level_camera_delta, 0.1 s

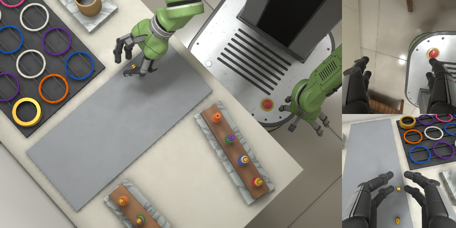R -110 1302 315, -53 77 -35, -54 1 84, 22, tips 18 -19 147, 18 19 147, -18 19 147, -18 -19 146. L 427 1753 246, 18 98 -11, -79 20 57, 126, tips 18 74 147, 18 -74 147, -18 -74 147, -18 74 147. Base. Camera 2146, 0 99 14, 100 0 0

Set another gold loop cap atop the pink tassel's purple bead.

R500504500500500500500t500501500i500500500m500500501r500500500 L500500500 B500500500
